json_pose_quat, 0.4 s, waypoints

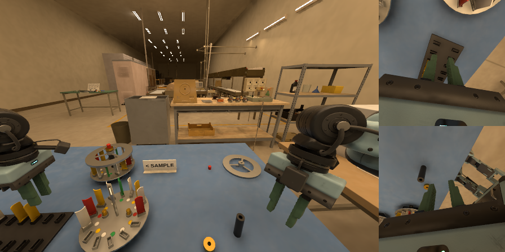R 414 -217 155, -12 24 -96, -87 -49 -1, 28. L 505 396 130, -1 0 -100, -99 -16 1, 22. Base. Camera 228 -4 434, 93 -4 -35, -5 -100 0
{"right": {"position": [0.414, -0.217, 0.155], "rotation": [0.074, -0.855, 0.500, 0.115], "gripper": 0.028}, "left": {"position": [0.505, 0.396, 0.130], "rotation": [0.004, 0.762, -0.648, -0.004], "gripper": 0.022}, "base": [0.000, 0.000, 0.000]}

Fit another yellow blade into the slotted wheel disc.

{"right": {"position": [0.413, -0.217, 0.155], "rotation": [0.069, -0.854, 0.503, 0.114]}, "left": {"position": [0.514, 0.433, 0.127], "rotation": [0.000, 0.937, -0.349, -0.006]}}
